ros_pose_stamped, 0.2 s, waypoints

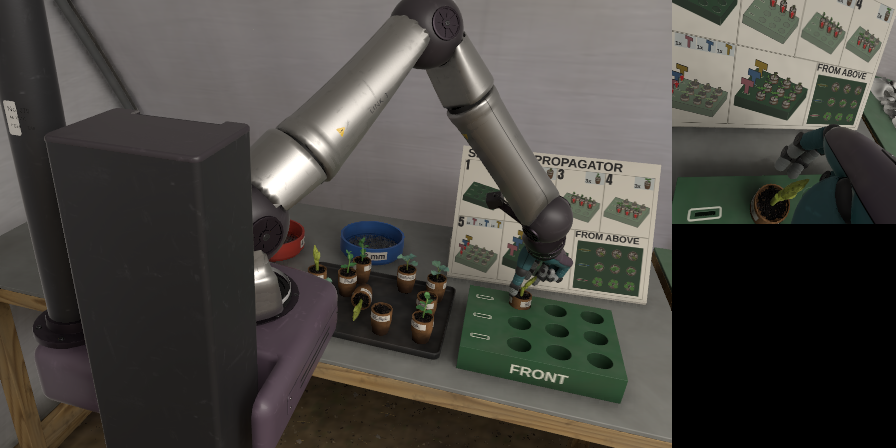R 505 -370 99, 12 20 -97, 88 -48 1, 53, tips 15 13 125, 24 80 125, 6 81 126, -10 40 64, -22 40 58. Base. Camera -483 -274 662, 86 25 -44, 29 -96 3
pose: {position: {x: 0.5046, y: -0.3701, z: 0.0988}, orientation: {x: -0.854, y: -0.506, z: -0.105, w: 0.058}}
gripper: {position: 0.0526}
thumb: {thumb_x: 0.0147, thumb_y: 0.0127, thumb_z: 0.1248}
index: {index_x: 0.0241, index_y: 0.0799, index_z: 0.1252}
middle: {middle_x: 0.0062, middle_y: 0.0807, middle_z: 0.1256}
ring: {ring_x: -0.0098, ring_y: 0.0403, ring_z: 0.0637}
little: {little_x: -0.0217, little_y: 0.0398, little_z: 0.0582}
base: {forward: 0.0000, left: 0.0000, turn_left: 0.000}

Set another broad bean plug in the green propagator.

pose: {position: {x: 0.5002, y: -0.3453, z: 0.1564}, orientation: {x: -0.797, y: -0.595, z: -0.100, w: 0.021}}
gripper: {position: 0.0530}
thumb: {thumb_x: 0.0148, thumb_y: 0.0120, thumb_z: 0.1247}
index: {index_x: 0.0241, index_y: 0.0807, index_z: 0.1252}
middle: {middle_x: 0.0062, middle_y: 0.0814, middle_z: 0.1255}
ring: {ring_x: -0.0098, ring_y: 0.0404, ring_z: 0.0657}
little: {little_x: -0.0217, little_y: 0.0399, little_z: 0.0589}
base: {forward: -0.0001, left: 0.0000, turn_left: 0.000}
